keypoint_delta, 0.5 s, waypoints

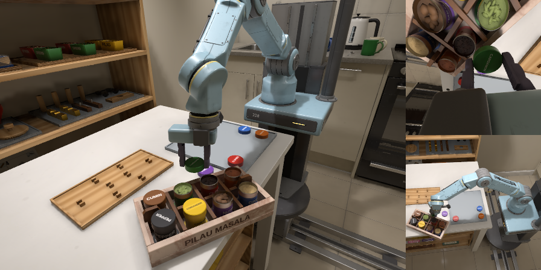R -7 303 448, -2 99 -12, -99 0 17, 46. Base. Camera 400, -2 46 89, 100 3 0

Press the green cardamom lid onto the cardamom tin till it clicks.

R475503446490501500509500497 B500500500
